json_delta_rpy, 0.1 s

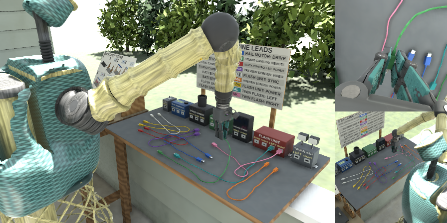R 682 -375 112, 1 0 -100, -98 22 -1, 12. Base. Camera -338 -1051 739, 64 67 -38, 71 -70 -2

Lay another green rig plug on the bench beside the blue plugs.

{"arm": {"position": {"x": -13.2, "y": 0.2, "z": -2.2}, "rotation": {"roll": 0.0, "pitch": 0.0, "yaw": 7.8}, "grip": 0.00}}
